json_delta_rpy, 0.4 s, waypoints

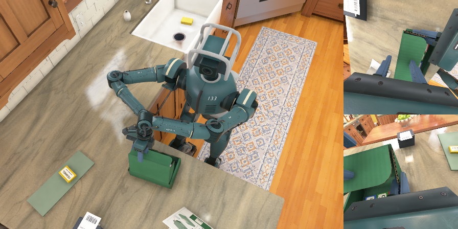R 551 -145 135, 87 16 -47, 18 -98 0, 2. L 546 -73 219, 33 6 -94, -93 -17 -34, 50. Base. Camera 916 343 1402, -45 -30 -84, -53 85 -2

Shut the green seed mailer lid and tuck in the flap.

{"right": {"position": {"x": -0.5, "y": 1.0, "z": 0.5}, "rotation": {"roll": -0.2, "pitch": 0.2, "yaw": 0.3}, "grip": 0.00}, "left": {"position": {"x": -2.4, "y": -6.6, "z": -14.0}, "rotation": {"roll": -0.3, "pitch": -0.2, "yaw": -0.1}}}
